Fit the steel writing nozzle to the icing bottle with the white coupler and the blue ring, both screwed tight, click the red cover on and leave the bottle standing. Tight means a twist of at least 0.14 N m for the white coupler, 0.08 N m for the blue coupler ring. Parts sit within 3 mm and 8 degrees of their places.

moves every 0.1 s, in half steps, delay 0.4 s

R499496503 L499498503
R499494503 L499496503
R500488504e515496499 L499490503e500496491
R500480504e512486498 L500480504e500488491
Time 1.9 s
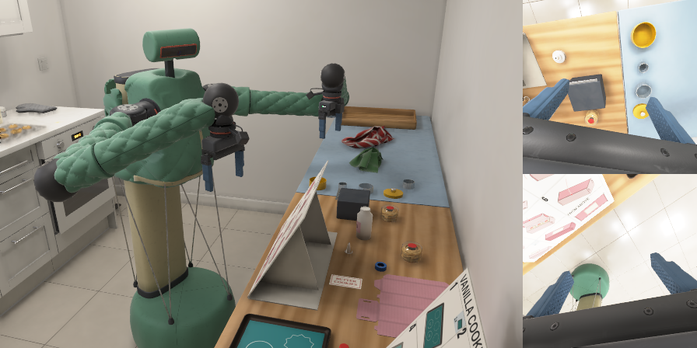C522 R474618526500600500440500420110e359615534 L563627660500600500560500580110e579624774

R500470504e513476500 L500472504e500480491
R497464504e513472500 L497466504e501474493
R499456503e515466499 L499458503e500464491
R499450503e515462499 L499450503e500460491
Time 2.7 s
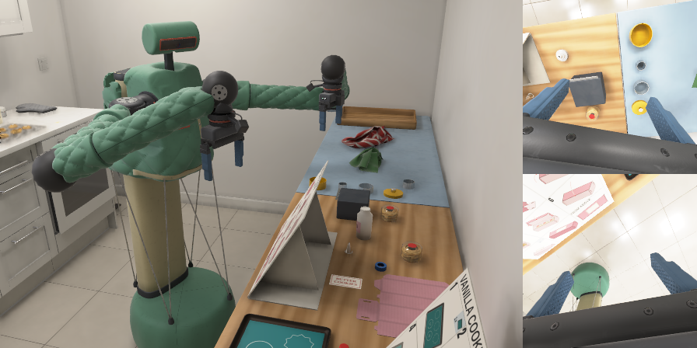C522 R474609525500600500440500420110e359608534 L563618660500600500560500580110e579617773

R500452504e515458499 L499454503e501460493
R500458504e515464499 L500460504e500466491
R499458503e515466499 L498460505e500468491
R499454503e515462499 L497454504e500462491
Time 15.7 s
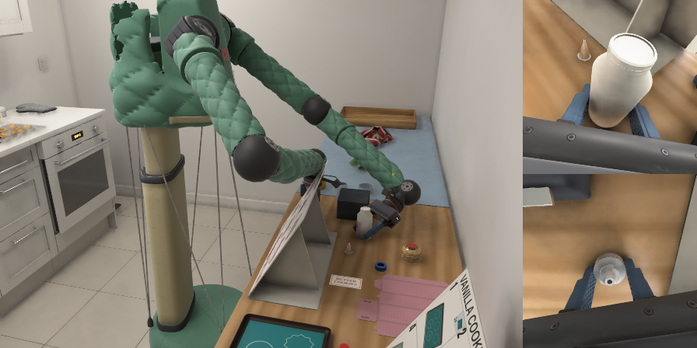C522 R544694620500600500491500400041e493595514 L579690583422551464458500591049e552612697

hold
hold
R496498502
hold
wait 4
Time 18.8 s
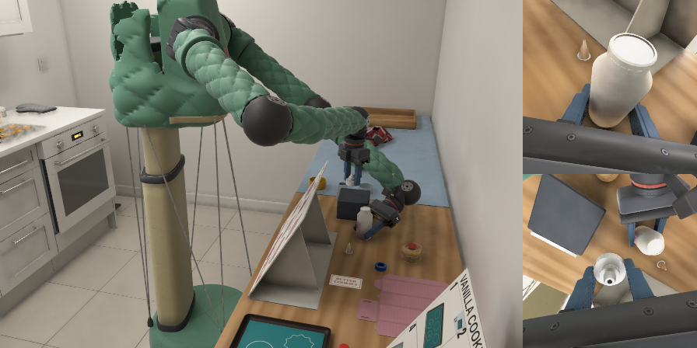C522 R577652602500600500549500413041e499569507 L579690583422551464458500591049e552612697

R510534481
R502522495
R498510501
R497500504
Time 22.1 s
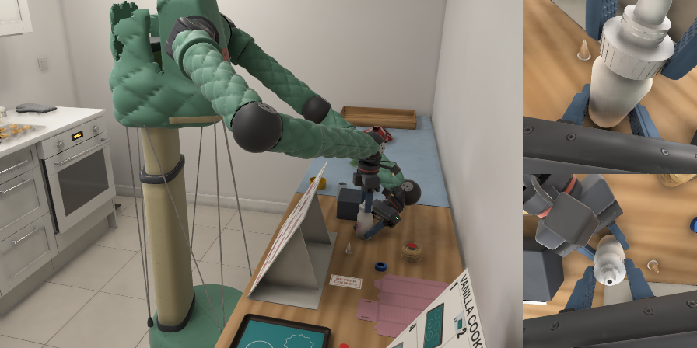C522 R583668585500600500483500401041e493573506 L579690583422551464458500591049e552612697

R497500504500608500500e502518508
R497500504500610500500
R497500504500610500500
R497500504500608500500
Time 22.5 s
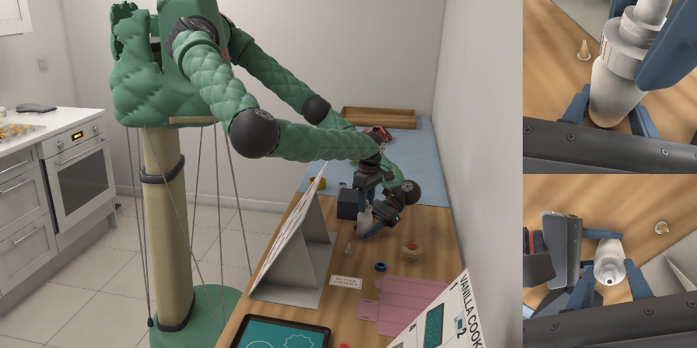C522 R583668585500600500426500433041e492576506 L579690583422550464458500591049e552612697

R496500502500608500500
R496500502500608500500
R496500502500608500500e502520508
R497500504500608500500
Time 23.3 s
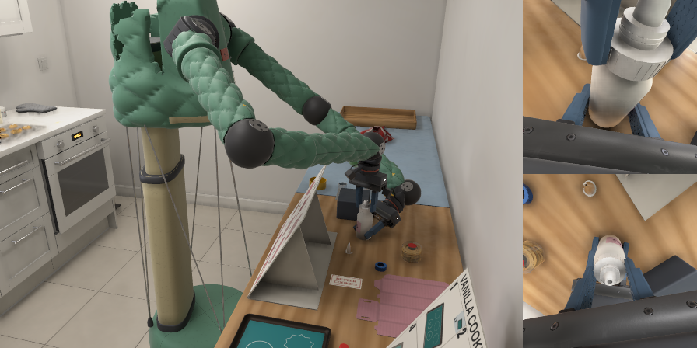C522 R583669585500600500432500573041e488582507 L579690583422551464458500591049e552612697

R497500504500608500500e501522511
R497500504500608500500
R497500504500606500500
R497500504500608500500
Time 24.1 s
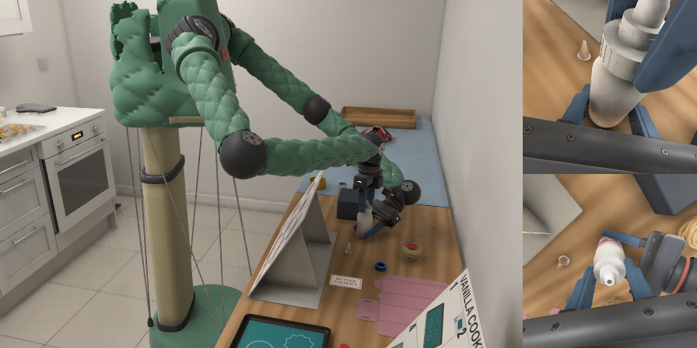C522 R583669585500600500573500568041e485590509 L579690583422551464458500591049e552612698

R497502504500610500500
R497502504500602500500
R497500504500576500500
R497500504500542500500
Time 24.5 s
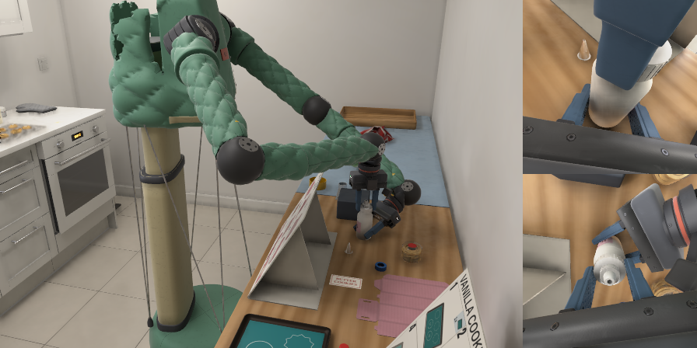C522 R583669585500600500600500497041e483594510 L579690583422551464458500591049e552612697

R499500503500528500500
R500500504500524500500e490548524
R501500506501524497500e471598552
R498500505499524498500e459634579
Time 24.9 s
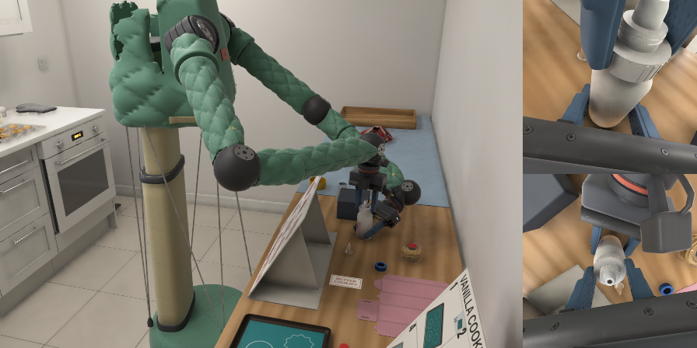C522 R583669585500600500580500440041e481600512 L579690583422551464458500591049e552612697

R497500504500524500500e461634592
R497502504500524500500e468620597
R493508504500522500500e475606593
R501500497500498500500e512492496 L501496502500500500500
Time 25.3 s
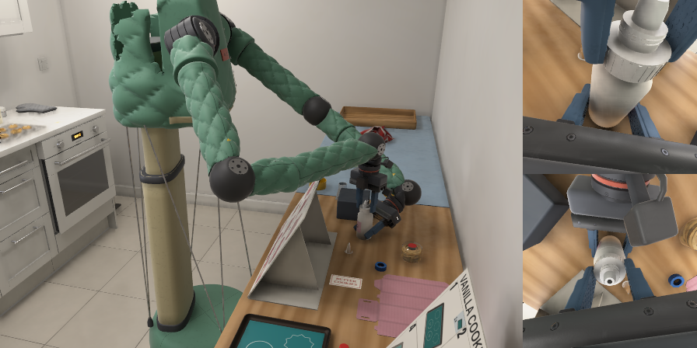C522 R583669585500600500568500427041e477609517 L580690583421550464458501591049e552612697

hold
hold
L497500499
hold
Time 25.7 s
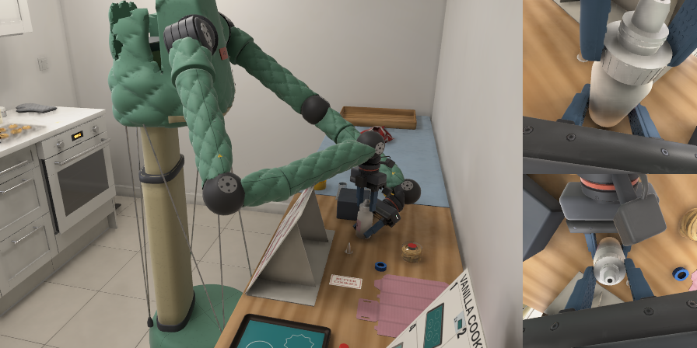C522 R583668585501600500562499421041e471625527 L579689583421550464458500591049e552611695

R499498498500500500515
R498498501
hold
hold
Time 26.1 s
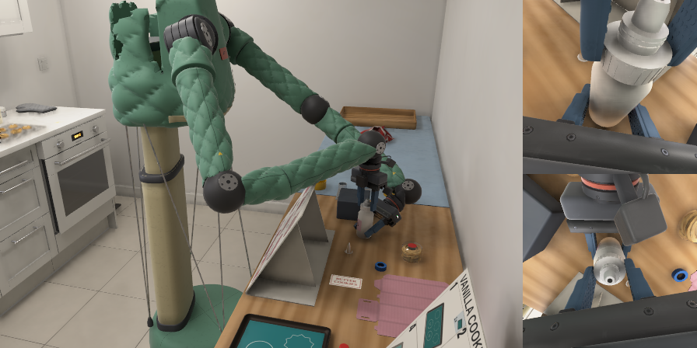C522 R584668585501600500562500422041e472624527 L580689583421550464458500591049e551610693

R495504498500484500500
R495504498500442500500
R493502499501404502500
R493500499499390503500
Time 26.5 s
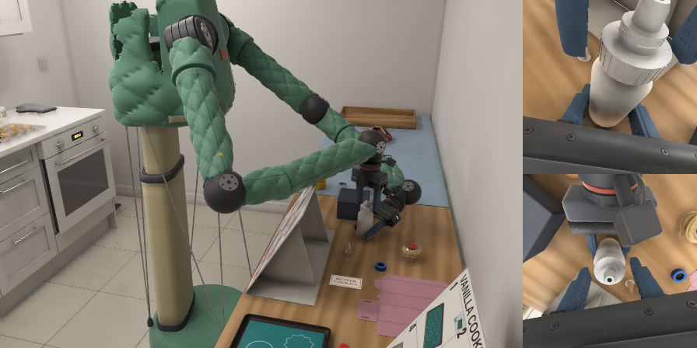C522 R584667585501600500562500422056e472624527 L579690583421550464458500591049e551611694

R494496501498386501500
R493494504500386500500
R494492506500386500500 L496490509
R494492506500388500500
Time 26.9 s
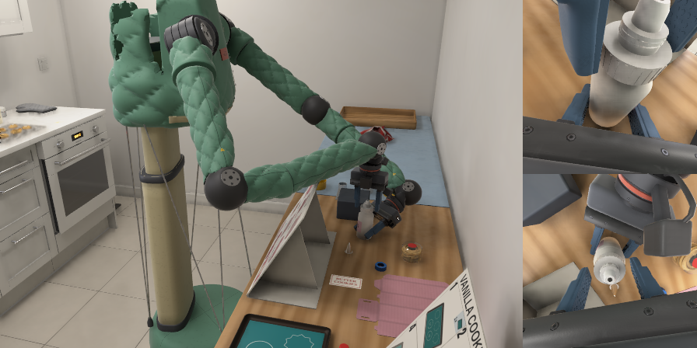C522 R584668584500600501591500458056e473619523 L580690582421550464458500591049e551611694

R495494503500390500500
R496498502502386499500
R498500501502386499500
R499500498500388500500
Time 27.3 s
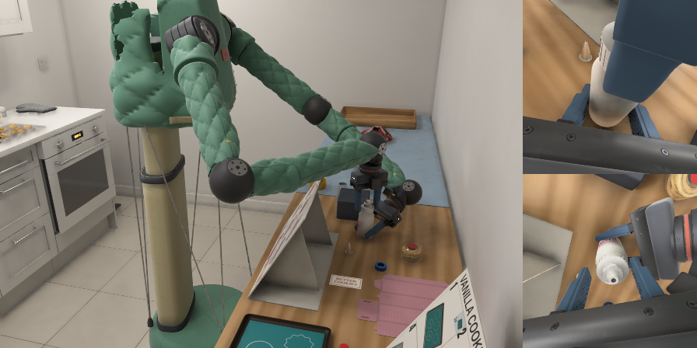C522 R583668584499600500592501539056e477610517 L580689583421550464458500591049e552611697

R499500503500388500500
R497498504500386500500
R497498504500386500500
R498500501500388500500
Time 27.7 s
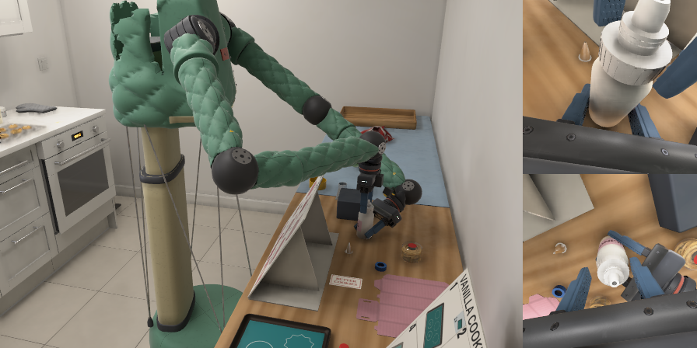C522 R583668584499600500525500597056e480601513 L580689583421550464458500591049e552611696

R499500503500388500500
R499500503500390500500
R498498501500388500500
R498498501500390500500
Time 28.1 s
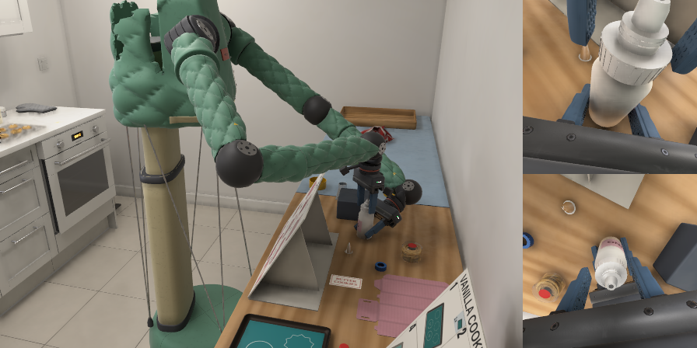C522 R583668584499600499454500589056e482597511 L580689583421550464458500591049e552611697

R497500504500390500500
R497500504500386500500
R497498504500404500500
R499496503500446500500
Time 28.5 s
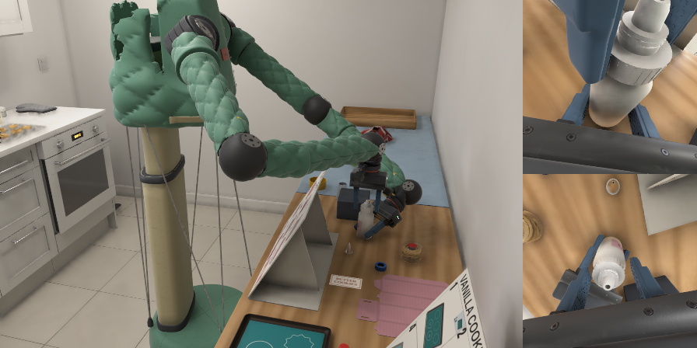C522 R583669584500600499402500518056e484591509 L580689583421550464458500591049e552611697

hold
hold
hold
Re511498503 L496494505
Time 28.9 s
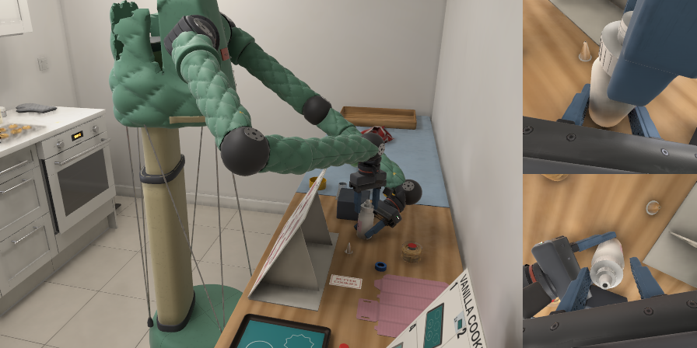C522 R583669584501600499410500457056e486588508 L580689583421550464458500591049e552611697

Re518482499
Re524470498
Re526466497
Re527468499
Re527468499
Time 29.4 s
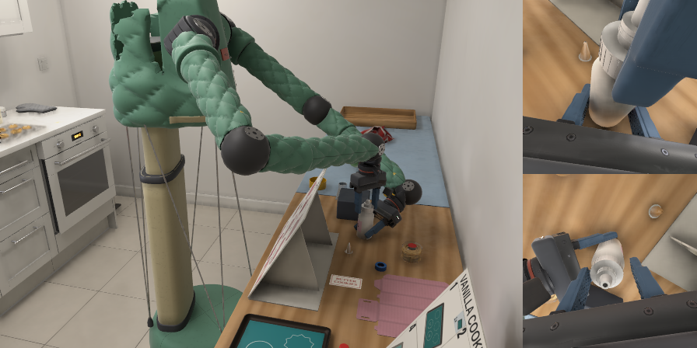C522 R583669584501600499411500455056e486587508 L580689583421550464458500591049e552611697

Re525470500
Re526470502
Re527470504
Re530466504
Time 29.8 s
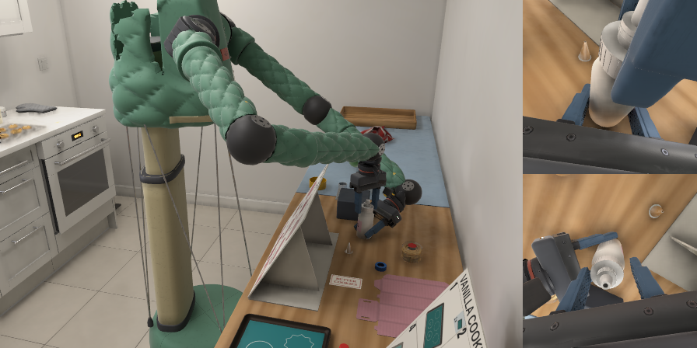C522 R583669584501600499411500455056e491577506 L580689583421550464458500591049e552611697

Re531468506
Re528468505
Re529470507
Re529470507
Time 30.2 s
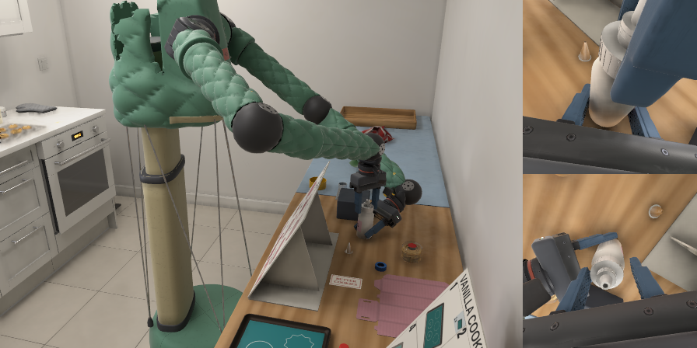C522 R583669584501600499411500455056e495569505 L580689583421550464458500591049e552611697

Re530470509
Re531470511
Re531466511
R496498502e531466511
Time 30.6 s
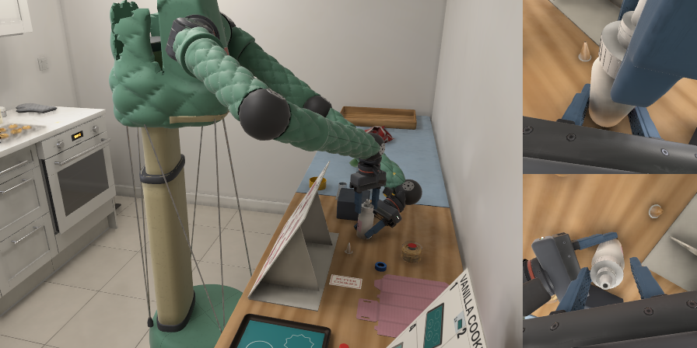C522 R583669584501600499411500455056e499562506 L580689583421550464458500591049e552611697

Re529472512
hold
hold
hold
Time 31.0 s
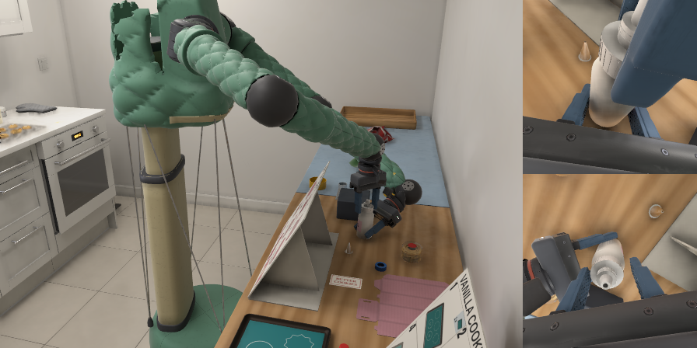C522 R583669584501600499411500455056e502556506 L580689583421550464458500591049e552611697

R497494504501500502500 L495498503501500497500
R497492506501500502479 L493500504502500495500
L494500506
hold
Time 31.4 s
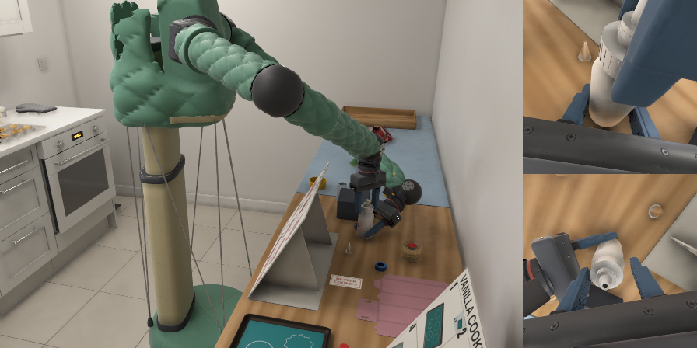C522 R583669584501600499411500455056e505551507 L580689583421550464458500591049e552611697

R497496504
hold
hold
R498496501500500500491
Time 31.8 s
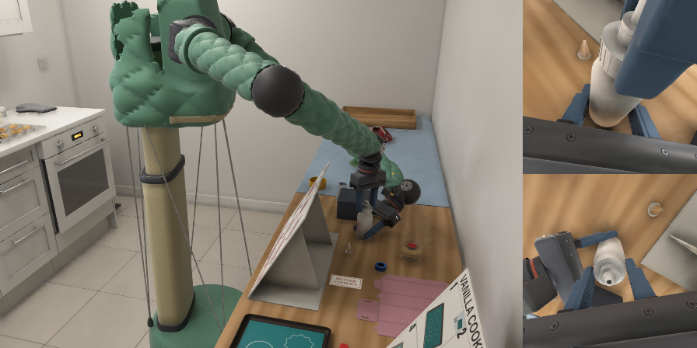C522 R583669585500600500411500455041e505551507 L579690583423552464458500591049e553612698

hold
L494492506
R497496504
L494492506
L496492505
hold
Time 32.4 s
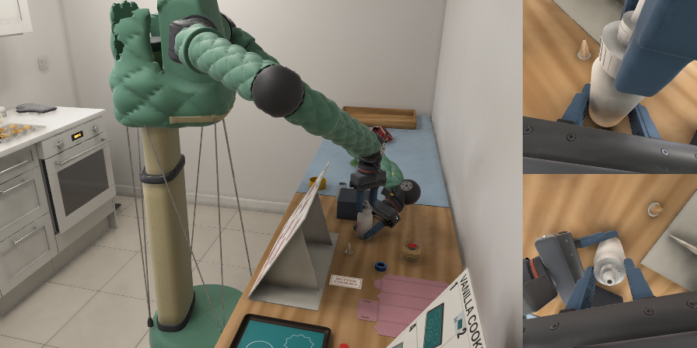C522 R583669585500600500411500455041e505551507 L579690583422552464458500591049e553611698

hold
R500498500500528500500
R498500501500570500500
R498500501499598498500e502518504
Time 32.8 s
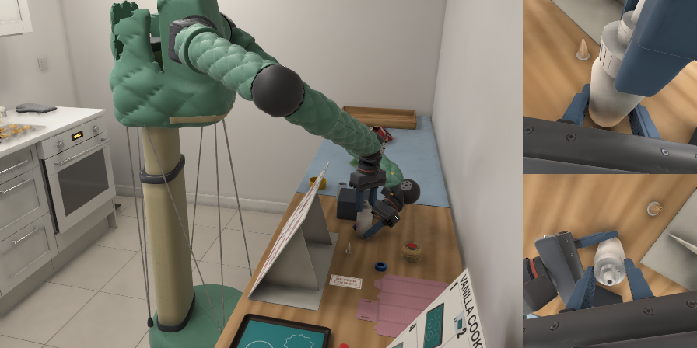C522 R583668585499600500411499455041e505551507 L579690583422552465458500591049e553612699

R498500501499608498500
R499500503499608498500
R499500503499608498500e502518504
R498500501499610498500
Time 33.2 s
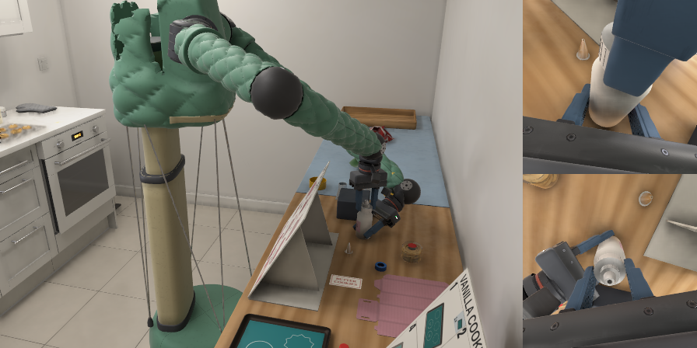C522 R583669585499600500400499495041e504553507 L579690583422552465458499591049e553612699

R500500500499610498500
R500500500499610498500e499518503
R498500501499610498500
R498500501499608498500
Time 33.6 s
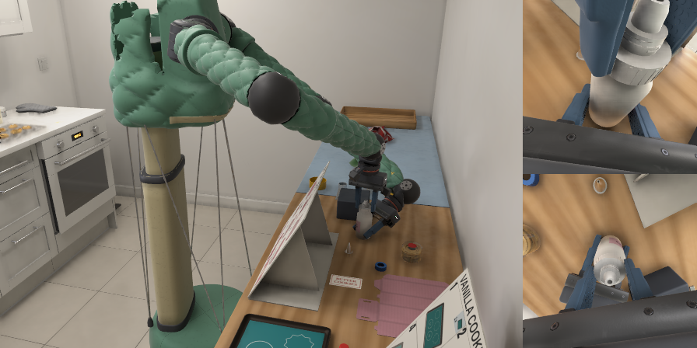C522 R583669585499600500419499559041e503555506 L579690583422552465458500591049e553612699

R498500501500608500500e502516504
R500500500500610500500
R498500501500610500500
R498500501499610498500
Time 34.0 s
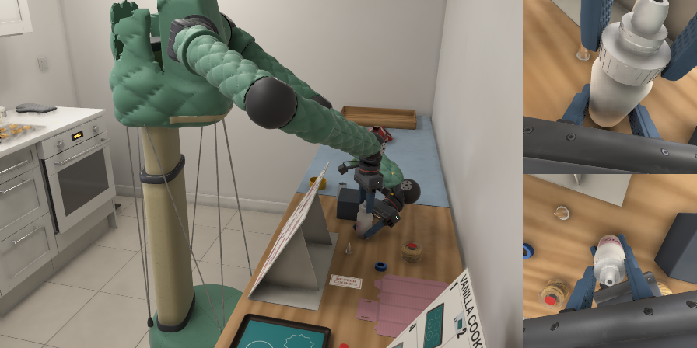C522 R583669585500600500485500599041e501558506 L579690583422552465458500591049e553611699

R499500503499610498500e503518505
R499500503500608500500
R499500503500608500500
R498500501499612498500e500520504
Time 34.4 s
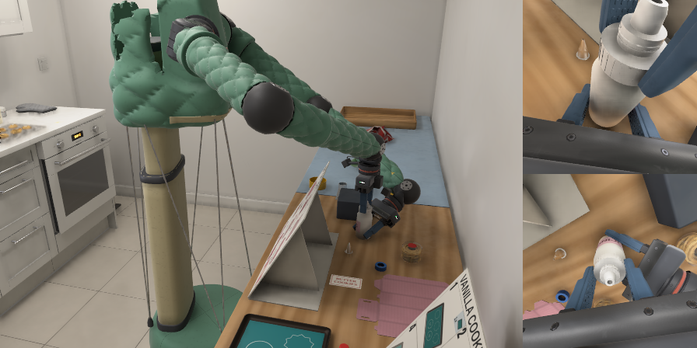C522 R583669585500600500560500580041e499561506 L579690583422552465458499591049e553612699

R498500501501612497500
R499498503501586497490
R499500503500544500490
R499498503500512500490
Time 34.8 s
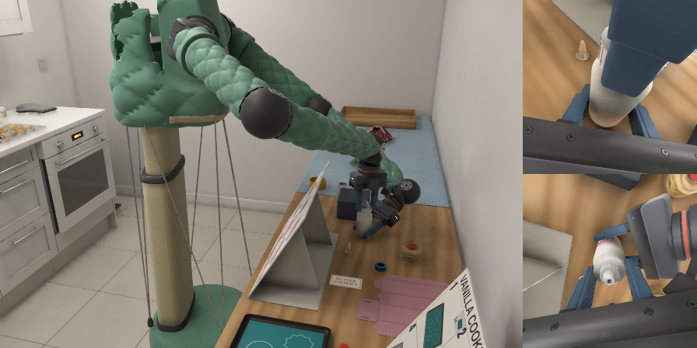C522 R583669585499600500600501506042e498564506 L579690584422552466460500592049e553611699

R500498500499504498500
hold
R499498503
hold
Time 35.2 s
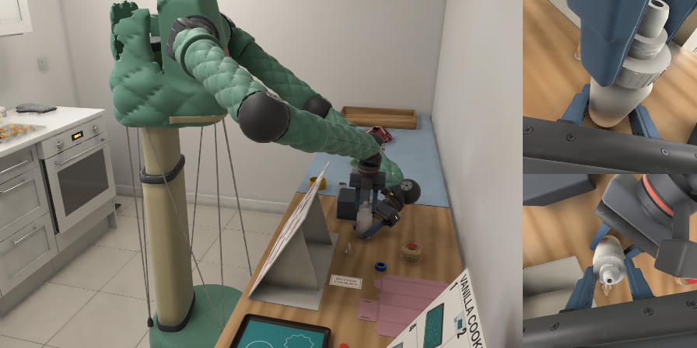C522 R583669585499600500595501469040e497566506 L579690583422552466460500592049e553611698

hold
R498498501499504498514 L496494502500496500500
hold
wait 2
R497498504500500500500
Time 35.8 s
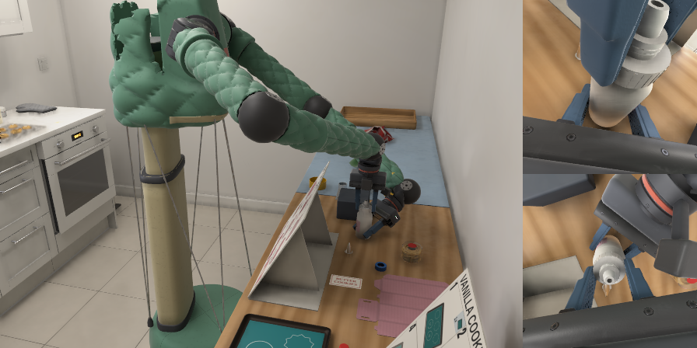C522 R583669585500600500595500469040e497566506 L579690583422552466460500591049e553611699

R497490504
R499476503
R499456503504488498500e500482496
R497438504508470498488
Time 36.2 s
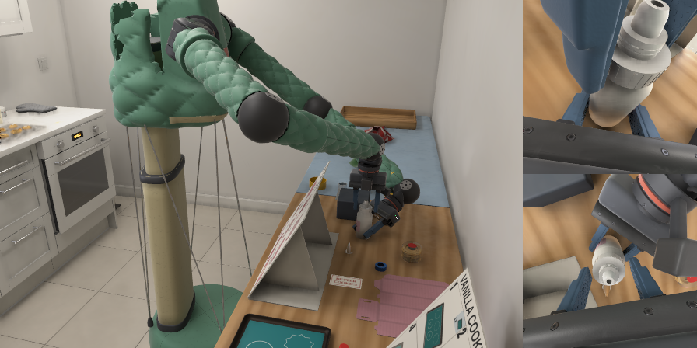C522 R583669585500600500595500467054e497566506 L579690583423552464458500591049e553612700

R491434496511452499500
R483438486512440498500
R475456470515434499500
R466478457515434503500
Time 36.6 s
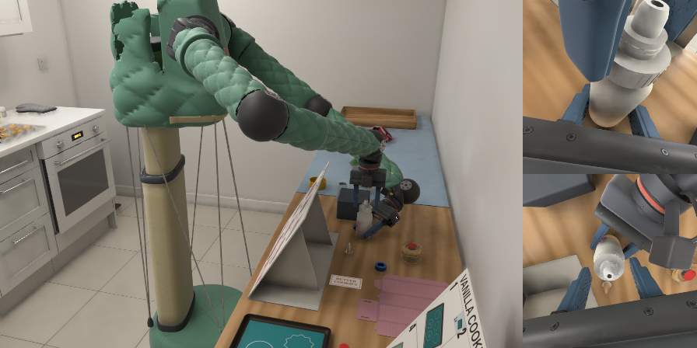C522 R583665585500600501596500471054e496564505 L579690583422552464458500591049e553612700

R460498451516432505500e465486485
R461512453515434506500
R462524455513434507500
R461536457512432509500
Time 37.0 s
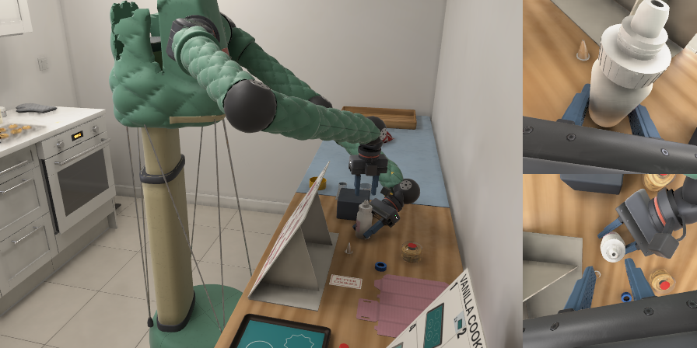C522 R580653581499600510599500511042e488558500 L579690583423552464458500591049e553612700

R467544463512432509500
R471552472510432510500
R477556478508434511500
R482556483507436512500e557530526
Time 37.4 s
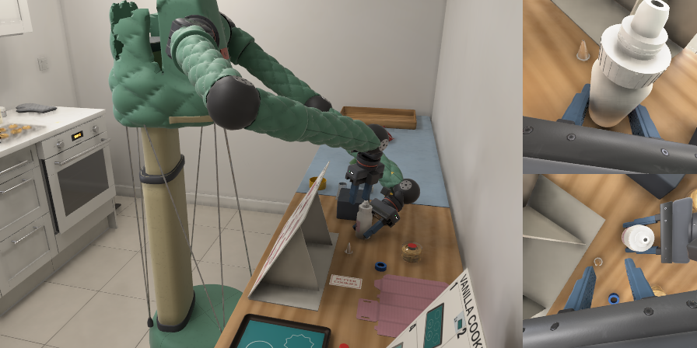C522 R573656571488598518583500556042e480556497 L579690583423552464458500591049e553612699

R486554487504444512500e558530528
R492550493500456509500e553528526
R492542498500476504500
R496528500501490502500
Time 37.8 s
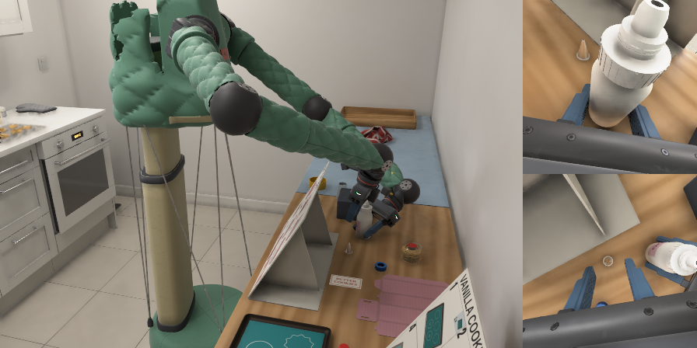C522 R567667564472595516547499588042e483560498 L579690583423552464458500591049e553612700

R496516500
hold
hold
R499498503
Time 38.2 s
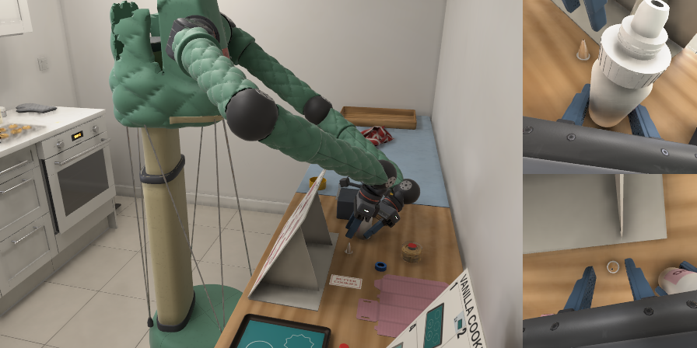C522 R565678562462592507517499599042e490564502 L579690583422552464458500591049e553612700

R499506503
R499516503
R498530501
R498538501
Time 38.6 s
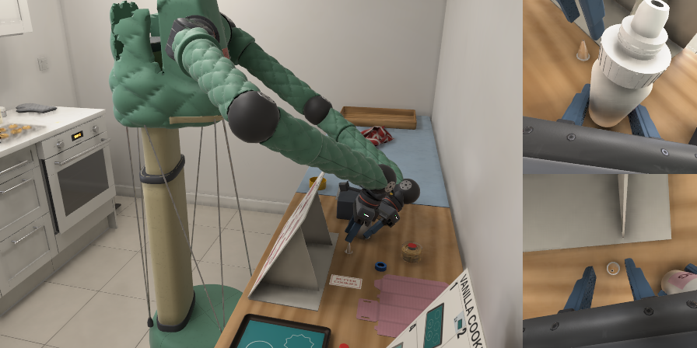C522 R565681562462592507516499599042e491565503 L579690583423552464458500591049e553612700

R499538503
R499532503
R498522501497500499500
R497512504
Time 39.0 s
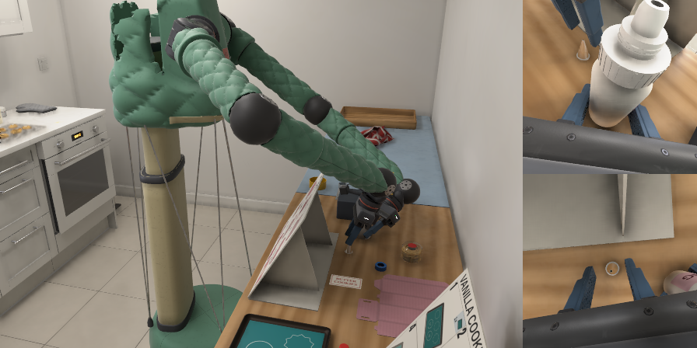C522 R565686561461592507516499599042e493568504 L579690583423552464458500591049e553612700

hold
hold
R498496501500500500473
hold
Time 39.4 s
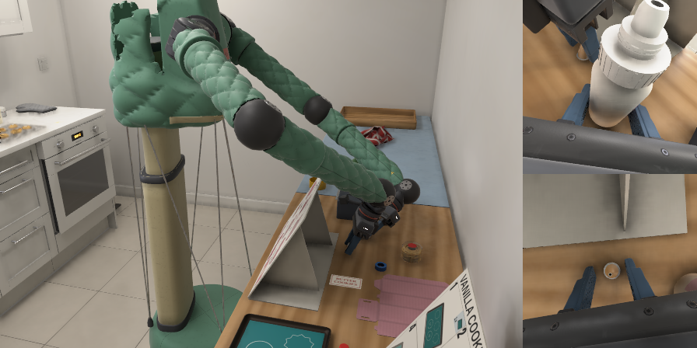C522 R565693561462592506516500599042e495571506 L579690583423552464458500591049e553612700

hold
R499496503
hold
R499496503500500500495
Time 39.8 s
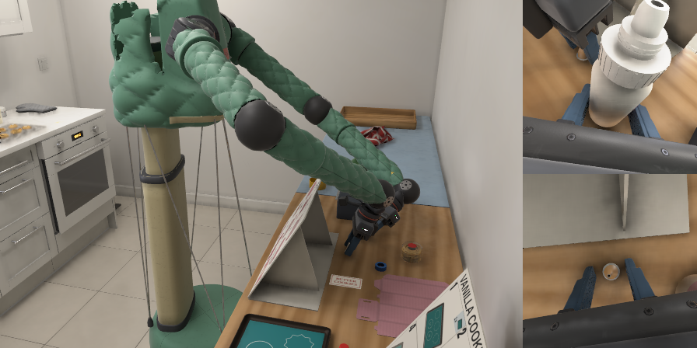C522 R565693562462592506516500599036e495571506 L579690583423552464458500591049e553612700

hold
hold
hold
hold
R496496502
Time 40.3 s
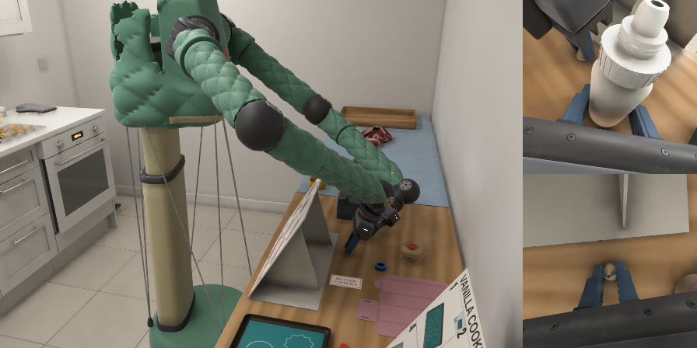C522 R565693562461592506516500599018e495571506 L579690583423552464458500591049e553612700

R496496500
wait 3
R497484504
R499468503500498500500
R500444504500488500500
R503424510500478500500e511474499
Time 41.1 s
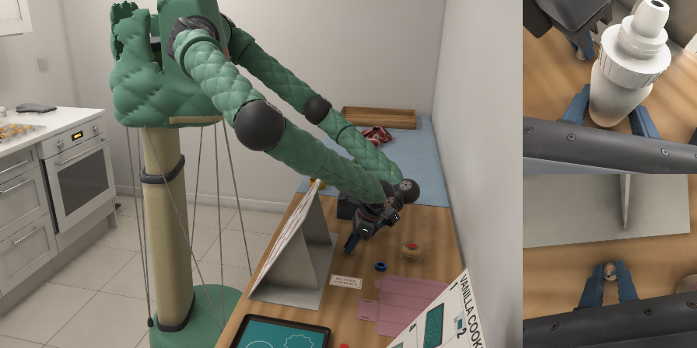C522 R565693561461592506516500599018e494571506 L579690583423552464458500591049e553612700

R510412519500472500500e519470501
R519408531500470500500e529474507
R526414543498470501500
R532420551498468501500
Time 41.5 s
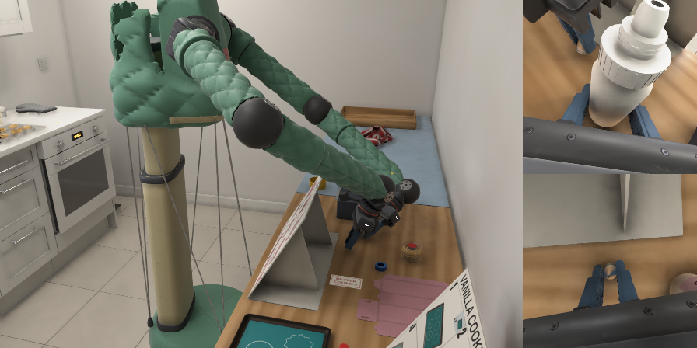C522 R565687562461592505512499599018e493568505 L579690583422552464458500591049e553612700

R534428559498468501500
R535436561500470500500
R532452555500478500500
R526470548500486500500
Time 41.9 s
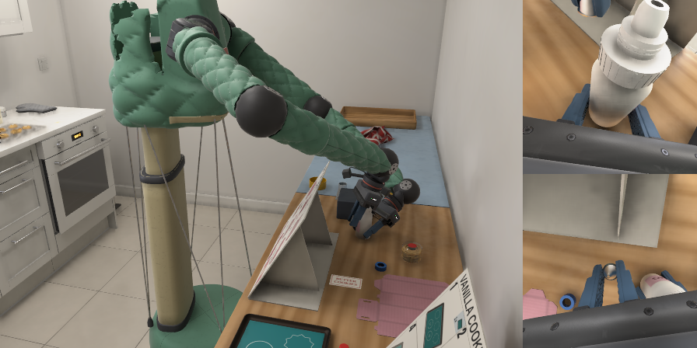C522 R569669567462592497491500600018e497562505 L579690583423552464458500591049e553612700

R517490532
R509502516500498500500
R501506506
hold
